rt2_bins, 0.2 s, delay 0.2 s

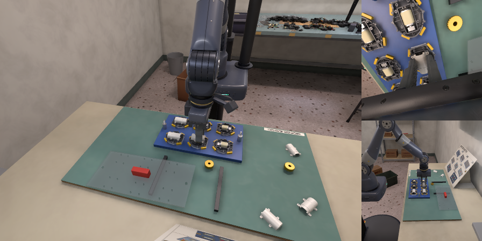R 503 36 59, 1 0 -100, 100 -1 1, 21. Base. Camera 938 105 476, -74 -22 -63, -27 96 -3

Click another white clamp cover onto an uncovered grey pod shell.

0 128 128 124 128 128 128 255 128 128 128
